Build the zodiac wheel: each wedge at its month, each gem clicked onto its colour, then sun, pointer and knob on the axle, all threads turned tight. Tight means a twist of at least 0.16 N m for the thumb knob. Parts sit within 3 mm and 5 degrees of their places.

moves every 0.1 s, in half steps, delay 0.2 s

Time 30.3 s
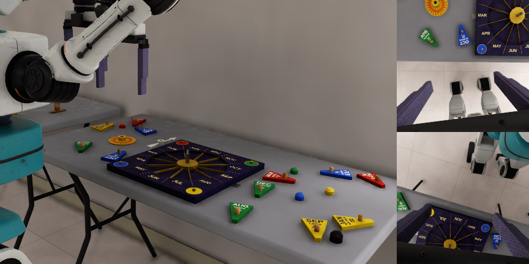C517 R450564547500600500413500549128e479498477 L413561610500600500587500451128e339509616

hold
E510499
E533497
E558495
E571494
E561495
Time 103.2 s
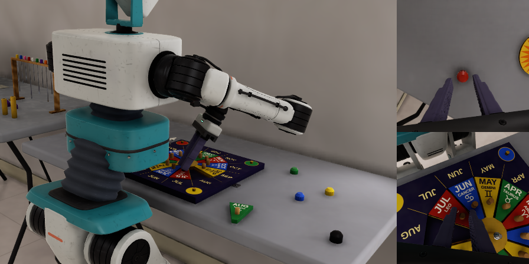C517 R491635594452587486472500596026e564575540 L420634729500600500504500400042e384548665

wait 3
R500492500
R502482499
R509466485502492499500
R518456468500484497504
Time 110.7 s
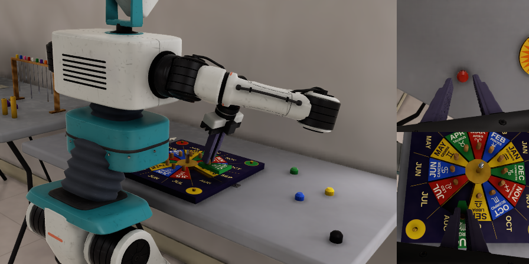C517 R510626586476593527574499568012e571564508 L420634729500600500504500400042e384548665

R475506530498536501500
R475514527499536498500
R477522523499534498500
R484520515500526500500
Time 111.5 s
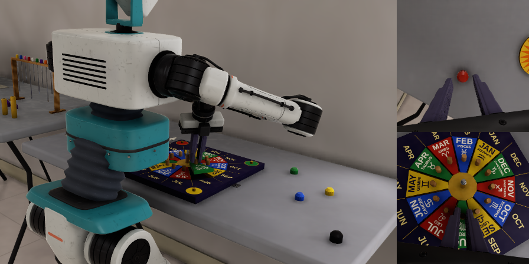C517 R501630596492594533597499526012e567574530 L420634729500600500504500400042e384548665

R499510498500500500500 L500510500
R498520497500502500500 L501522502
R497518500 L501532502
R497510505 L501534502500502500500
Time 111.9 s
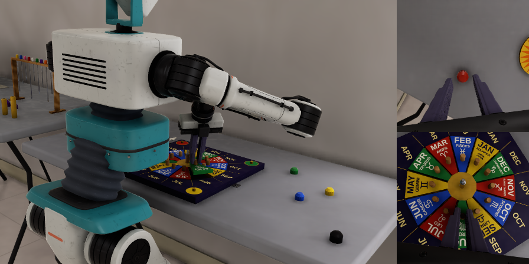C517 R501632596492594533597499525012e567575529 L420635729500600500504500400042e385549666

R497506505501500502500 L500528500
R498506501504500502500 L500520500500500500460
R499508498508500504500 L500512500502500499460
R500510497508500504514 L501504502502500499460
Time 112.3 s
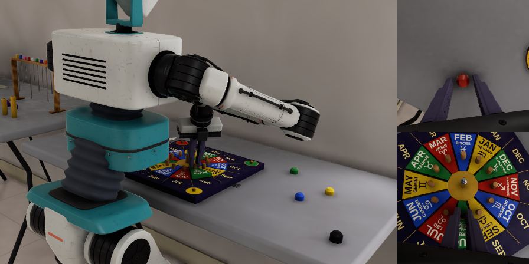C517 R501634597492594534597500524012e566576528 L420642729500600500503500400042e387552666

R500508497505498503500
L500500500
R499502498500500500500 L500500500500500500473
hold
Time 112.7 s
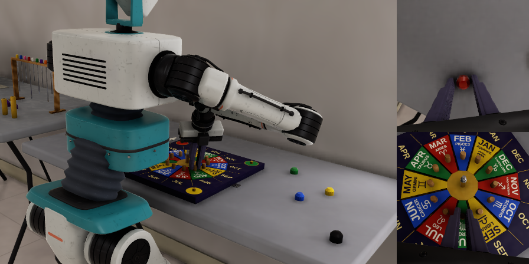C517 R501636596490591539597500525012e567577524 L421643729500600500503500400026e386553666

hold
hold
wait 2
R500492500 L505492493
R503482500 L514480486500502500500
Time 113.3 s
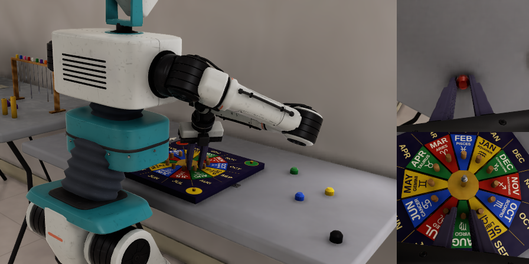C517 R501636596490591539597500524026e567577524 L421643729500600500503500400026e386553666

R517466502497500500500e502494499 L535458467500504500500e486466498
R535456506494500499516e514456499 L556444448498506501500
R561464510490500497500 L569448436498506501500
R588478518488500497500 L575464431499506498500
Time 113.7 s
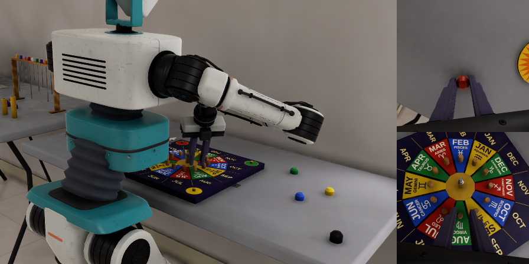C517 R504629597490592537597501524026e569573524 L428635722500600501500501400026e383546665

R600492518485500497500 L578482428499506498500
R607498520486500496500 L578494428497508500500
R609500521486500496500 L580500430498508501500e531486504
R607502520486500496500 L578500428500506500500e538488506
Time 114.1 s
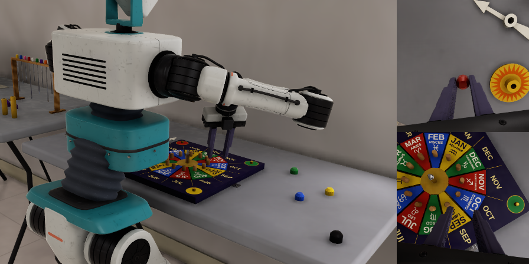C517 R525626600492596528597501524042e571565519 L444630707500600500495500400026e385543665

R609502519486500496500 L578500428499506498500e539490505
R609502519486500496500 L578500428499506498500
R607500520488500494500 L577500429499506498500
R607502520488500494500 L577500429499506498500
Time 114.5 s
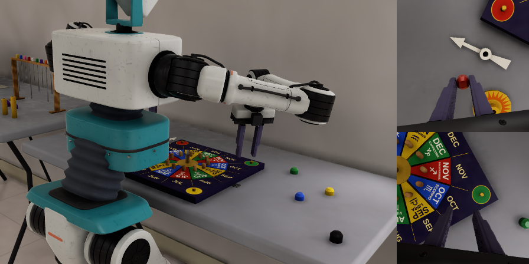C517 R549627605494598517597501524042e572562521 L461630692500600501491501400026e394541666

R607504520486500496500 L577502429500508500500e563494499
R606512521486500496500 L577504429500508500500e569496497
R599524519487500493500 L573512435500506500500e566502494
R588534515487500493500 L564520442499506498500e558508493
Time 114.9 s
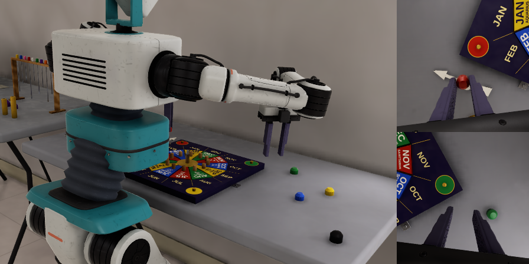C517 R572628609496600507597502525042e571560529 L478630676500600501485501401026e407540666

R561530510491500495500 L543518461
R533518507 L522510480499502498500
R512510503499500496500 L507506492
hold
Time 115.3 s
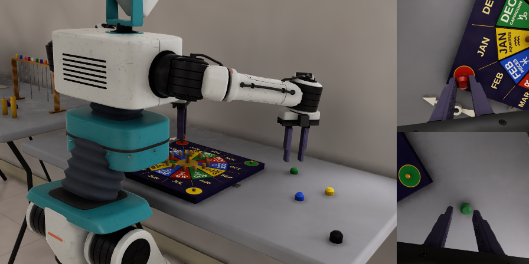C517 R585633611499600500597501525042e568561538 L488634667500600500482500402026e417542665

hold
hold
R502510499 L500502500
R502522499 L500506500
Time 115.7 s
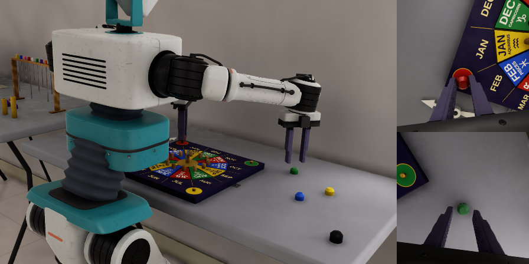C517 R586634611500600500597500525042e568561539 L488634667500600500482500402026e417542665

R502532499 L502508499
R500534500 L500508500501498502500
R500530500 L500508500501486502500
R500522500500502500460 L500506500500470500500
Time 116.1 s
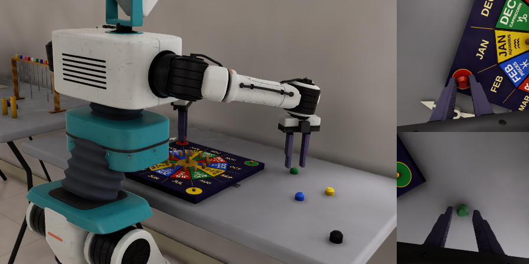C517 R586640611500600500597500525042e568564539 L488635667500600500483500401026e418543665

R500512500500502500460 L500504500500464500500
R500504500500500500460 L500502500500464500500
L500504500500464500500
R500500500500500500473 L500504500500466500500e502494499
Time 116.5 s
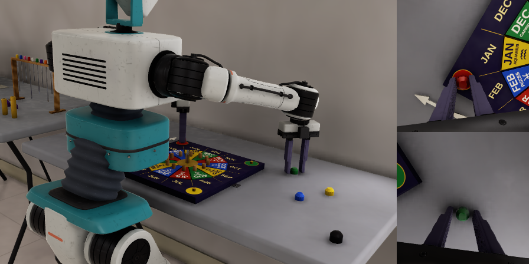C517 R586643611500600500597500524027e567565539 L488636667500600500507500400026e418543665

L500502500500478500500
hold
hold
hold
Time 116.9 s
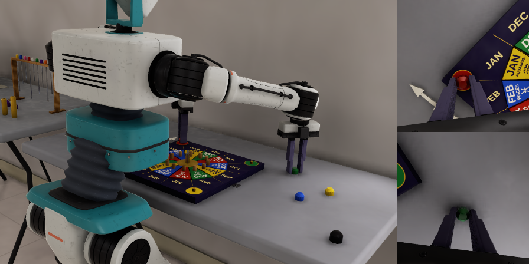C517 R586643611500600500597500524027e567565539 L488637667500600500524500403026e418543665

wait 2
L500506500
L500514500
L500520500
L500530500
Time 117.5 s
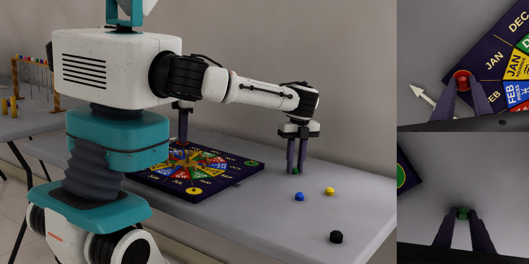C517 R586643611500600500597500524027e567565539 L488637667500600501524501403026e419543665

L500536500
L500538500
L500538500
hold
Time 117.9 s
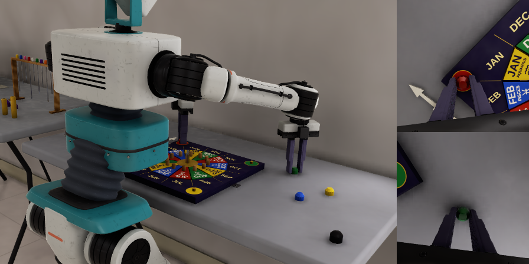C517 R586643611500600500597500524027e567565539 L488638667500600501524501403027e419544665

hold
hold
L498518501
L498504501
L500500500
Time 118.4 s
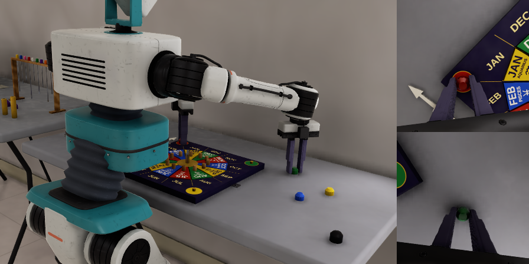C517 R586643611500600500597500524027e567565539 L489639667500600501524501403026e419544665

L500496500
hold
hold
L500500500500500500500
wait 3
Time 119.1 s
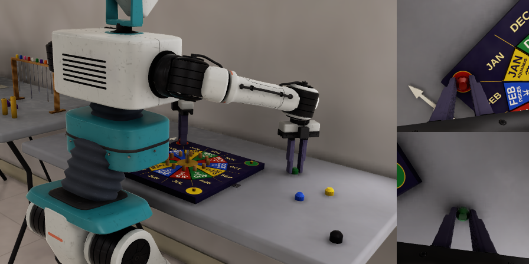C517 R586643611500600500597500524027e567565539 L489639667500600501524501403026e418544665

L500500500500500500513
hold
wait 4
R498498501 L499496498
R491490502500498500500 L499488498
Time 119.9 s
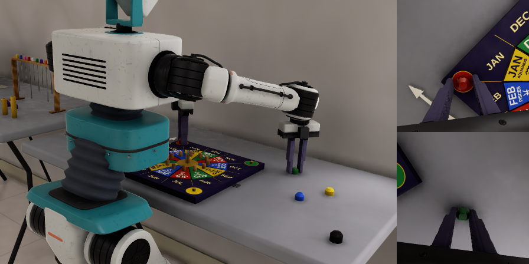C517 R586643611500600500597500524027e567565539 L489639667500600501524501403039e418544665

R477474503500494500500 L494474502
R457452506500492500500 L481456505
R437442511500490500500 L459450509500500500509
R424450514498488501500 L430462514
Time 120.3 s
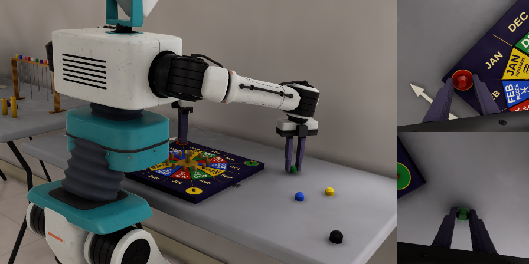C517 R583639612500600500596500527027e568563538 L487635667500600501524501403039e415541665

R420470515498488501500 L408480522498500501500e410484505
R417488514498488501500 L397494525e403490500
R419502513501488502500 L396498523e401498494
R426514513501488502500 L396500523e399506488
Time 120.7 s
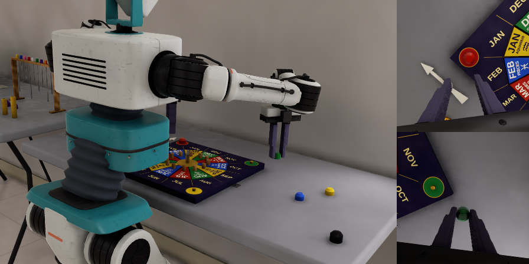C517 R566630615501600500594499535027e568561541 L471627671500600501524501403048e397537666

R439520510498490501500 L395502524e401510481
R461518508498492501500 L395506524e403510474
R481512502 L396514523e410516469
R493504501 L405524521e421518468
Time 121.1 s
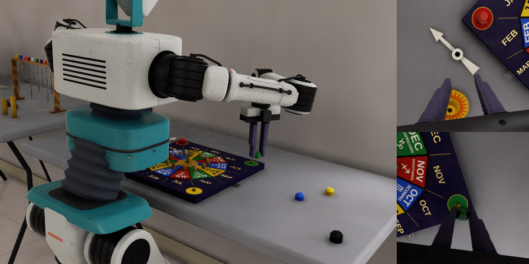C517 R552633617500600499591500543027e566563544 L448628676500600500524500403048e375539662

L422530518498500501500
L450524511
L477516506
L491508502
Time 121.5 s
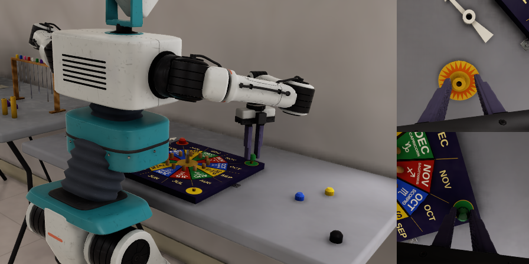C517 R550634617500600500590500543027e566564544 L430633680500600500524500403048e361543656

L498502501
hold
hold
hold
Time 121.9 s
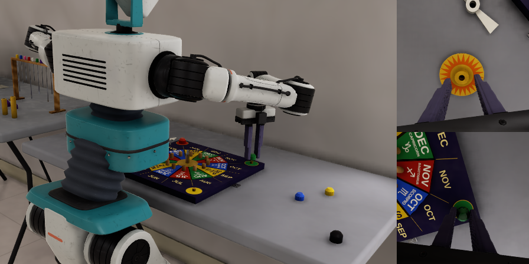C517 R550634617500600500590500543027e566564544 L428634681500600500524500403048e361544656

R500504500
R500508500
R500510500
R500508500502502499500
R500506500502514499500
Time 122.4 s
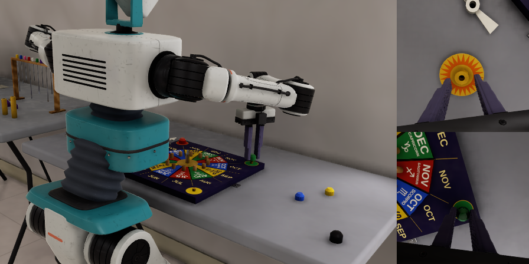C517 R550635618500600500590500543027e565564545 L428634681500600500524500403048e361544656

R500506500500530500500
R500504500500536500500
R500504500500536500500
R500504500500536500500
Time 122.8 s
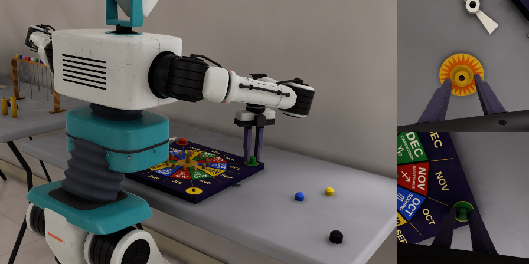C517 R550636618500600500596500530027e565565544 L428634681500600500524500403048e361544656

R500504500500534500500
R500502500500522500500
hold
hold
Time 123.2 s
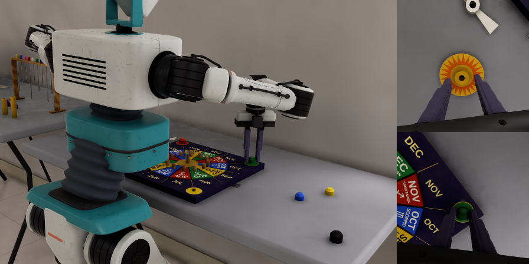C517 R550637618500600500600500505027e565566544 L428634681500600500524500403048e361544656

R500506500
R500514500
R500520500
R500528500
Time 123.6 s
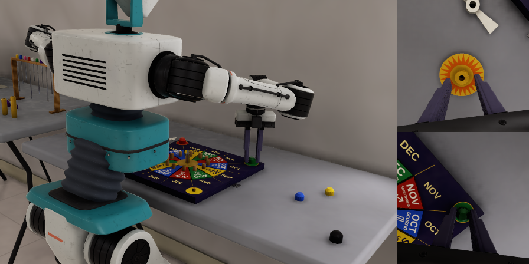C517 R550637618500600500600500503027e565566544 L428634681500600500524500403048e361544656

R500534500
R500540500
hold
hold
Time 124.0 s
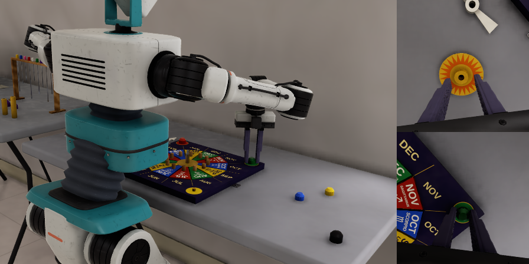C517 R550638618501600500600499503027e565567544 L428634680500600500524500403048e361543656

hold
hold
R500518497
R500504497
R502498499
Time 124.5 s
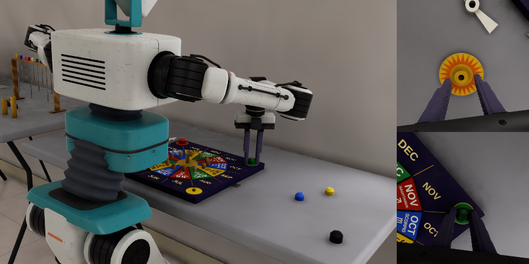C517 R550638618500600501600500503027e565567544 L428634680500600500524500403048e361544656

R500496500
hold
hold
R500500500500500500500
hold
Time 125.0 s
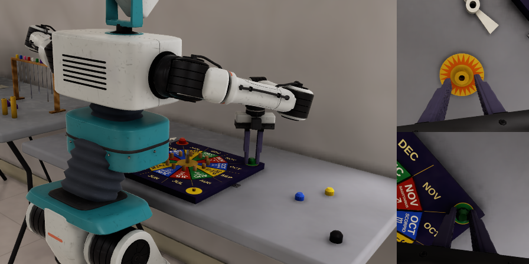C517 R550638618500600501600500503027e565567544 L428634681500600500524500403048e361544656

hold
hold
R500500500500500500512
hold
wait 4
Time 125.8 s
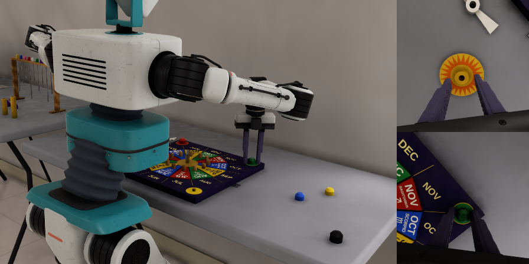C517 R550638618500600501600500503039e565567544 L428634681500600500524500403048e361544656

hold
R502492499
R502480496498500501500
R510464490496502501500
R521450481494502499500
R543456464492504499500
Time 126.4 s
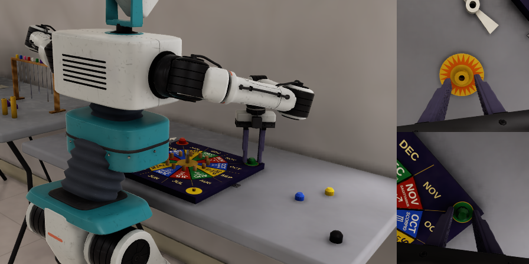C517 R551636617500600500600500503039e566565544 L428634681500600500524500403048e361544656

R562472446490506500500
R575488433488508501500
R580494430487506500500
R580498430487506500500
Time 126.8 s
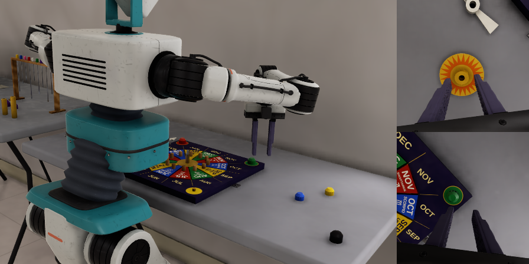C517 R561628608500600494600500499039e569561536 L428634681500600500524500403048e361544656

R580500430487506500500
R581500429487508500500
R580500430487508500500
R580502430486506501500
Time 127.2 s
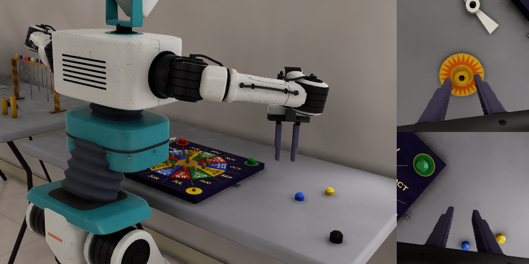C517 R578627593499599484600500494039e571559528 L428634681500600500524500403048e361544656

R580506430487506500500
R575516433487506500500
R568528441487506500500
R548528457490504500500 L500500500
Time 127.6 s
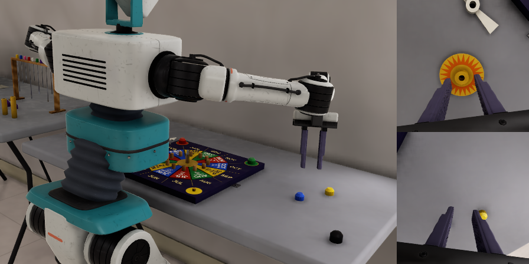C517 R596628577497597475599500489039e572558524 L428634681500600500524500403048e361544656

R527518476494502499500
R511508491
hold
hold
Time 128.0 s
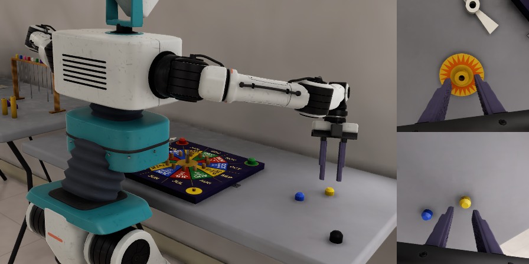C517 R605633569495595469599500486039e572560525 L428634681500600500524500403048e361544656

hold
R500510500500502500500
R500522500
R500532500
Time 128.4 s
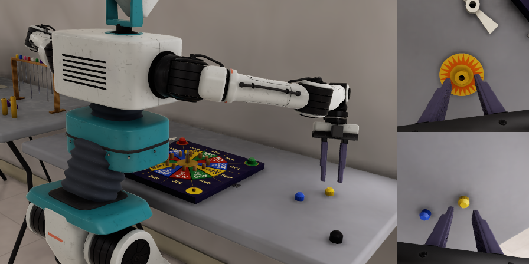C517 R605634569496595469599500486039e572560525 L428634681500600500524500403048e361544656

R500534500
R500528500
R500522500500500500461
R500512500
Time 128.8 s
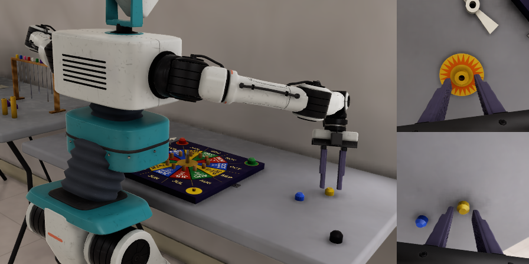C517 R605640569495595469599500485039e571563526 L428634681500600500524500403048e361544656

R500504500
hold
hold
hold
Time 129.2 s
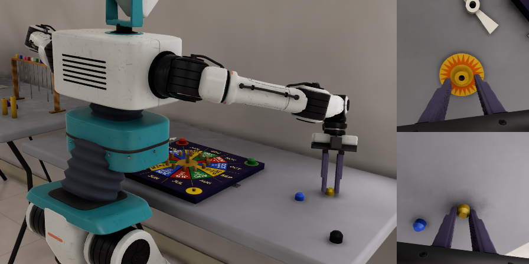C517 R605642569495595469599500485026e571563526 L428634681500600500524500403048e361544656

hold
R492492499
R478480497500502500500
R452458494500504500500
R426442490500504500500
R406446487500506500500
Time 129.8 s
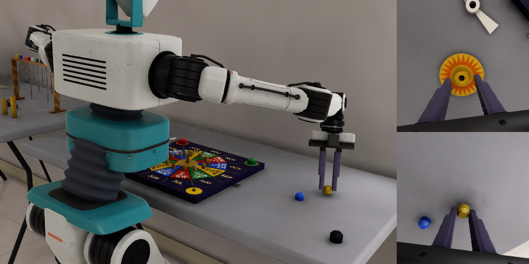C517 R600637568495595470599500484026e572562522 L428634681500600500524500403048e361544656

R396462485498508501500
R394482484498506504500
R392494486498506504500
R392500486500508503500
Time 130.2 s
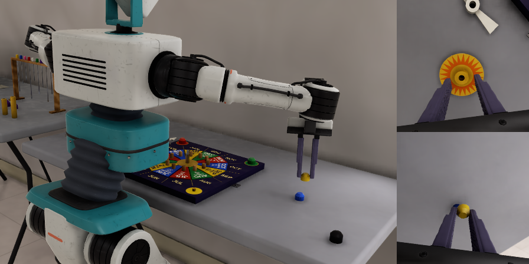C517 R578629566495595470598499480026e572559512 L428634681500600500524500403048e361544656

R392500486e499502486
R391500484500506503500e499502496
R392502486498508501500e499506506
R392502486500508503500e499510511
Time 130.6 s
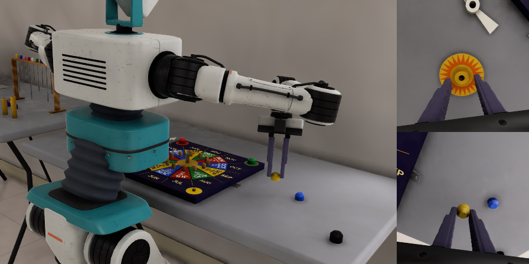C517 R555628562493595470597499476026e572560508 L428634681500600500524500403048e361544656

R392500486500506503500e499512518
R392500486500506503500e498514530
R392500486498506501500e498516540
R393502487498506501500
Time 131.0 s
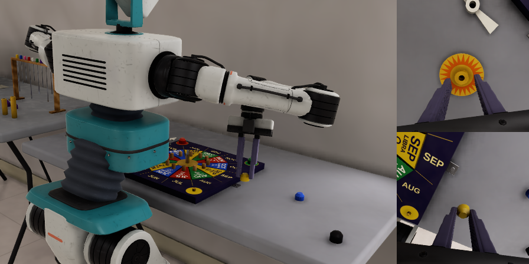C517 R532629559492595471596500472026e572562512 L428634681500600500524500403048e361544656

R395504486500506503500
R402512485500506503500
R415518488501506502500
R441518493
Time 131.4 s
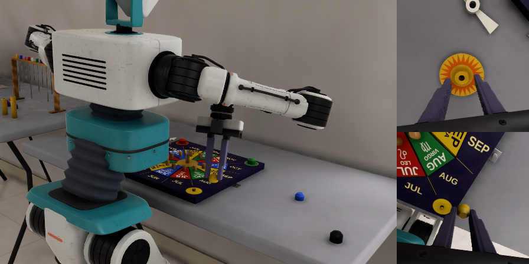C517 R509630556490595471595500468026e570568524 L428634681500600500524500403048e361544656

R468512498500504500500
R487506500
R497502500
hold
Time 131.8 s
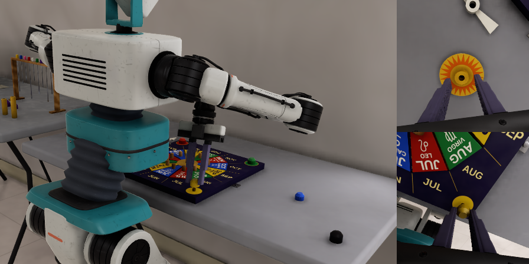C517 R501633555490595471594500465026e568572530 L428634681500600500524500403048e361544656

hold
R501504502
R501508502500500503500
R500508500
R500508500500498500500
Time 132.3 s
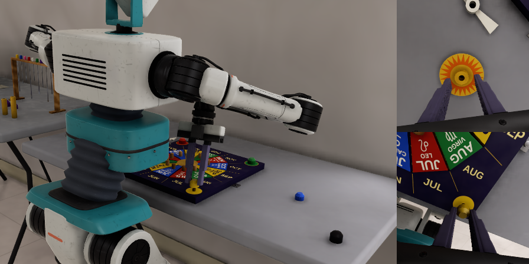C517 R501633555489595471594500465026e568572529 L428634681500600500524500403048e361544656

R500506500502484499500
R502504499500470500500
R502504499500464500500
R502504499500464500500
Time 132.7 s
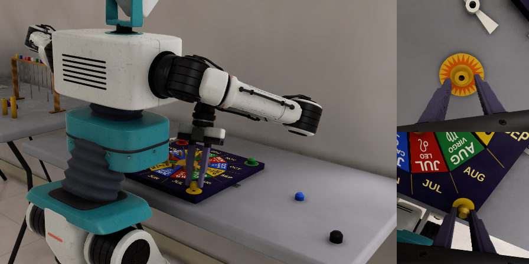C517 R501635555491595470596501473026e567573532 L428634681500600500524500403048e361544656

R503504500500464500500e492494532
R502504499500466500500e493486533
R501502502500478500500
R500500500
